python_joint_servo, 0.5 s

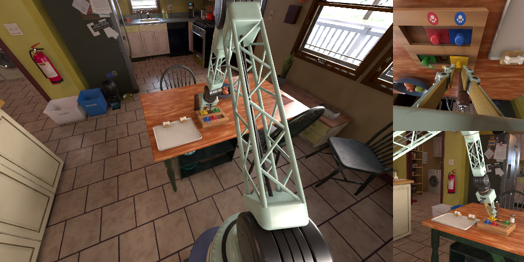R joints 16 53 104 -17 -12 12, 956 -247 95, 56 -10 -83, 18 98 0, 22. Torso joints 157. Camera 55 180 838, 65 -26 -71, -37 -93 0
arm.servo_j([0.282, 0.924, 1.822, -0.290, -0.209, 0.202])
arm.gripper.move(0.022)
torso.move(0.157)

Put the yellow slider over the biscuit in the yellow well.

arm.servo_j([0.283, 0.946, 1.818, -0.292, -0.228, 0.195])
arm.gripper.move(0.020)
